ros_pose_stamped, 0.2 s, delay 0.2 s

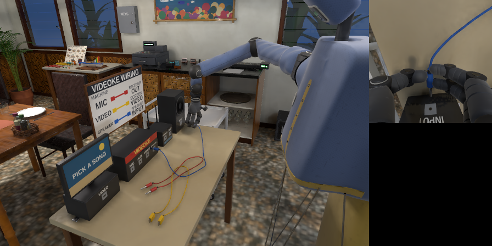R 650 -530 50, 6 -1 -100, 36 93 1, 6, tips 0 -17 158, 15 7 160, -15 15 159. Base. Camera 351 916 747, 22 -88 -42, -97 -23 -3
pose: {position: {x: 0.6499, y: -0.5300, z: 0.0500}, orientation: {x: 0.181, y: 0.983, z: 0.000, w: 0.032}}
gripper: {position: 0.0056}
thumb: {thumb_x: 0.0000, thumb_y: -0.0172, thumb_z: 0.1579}
index: {index_x: 0.0152, index_y: 0.0072, index_z: 0.1596}
middle: {middle_x: -0.0152, middle_y: 0.0147, middle_z: 0.1593}
base: {forward: 0.0000, left: 0.0000, turn_left: 0.000}

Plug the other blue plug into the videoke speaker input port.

pose: {position: {x: 0.6686, y: -0.5412, z: 0.0443}, orientation: {x: 0.155, y: 0.988, z: 0.000, w: 0.025}}
gripper: {position: 0.0000}
thumb: {thumb_x: 0.0000, thumb_y: -0.0025, thumb_z: 0.1497}
index: {index_x: 0.0152, index_y: -0.0048, index_z: 0.1527}
middle: {middle_x: -0.0152, middle_y: 0.0031, middle_z: 0.1531}
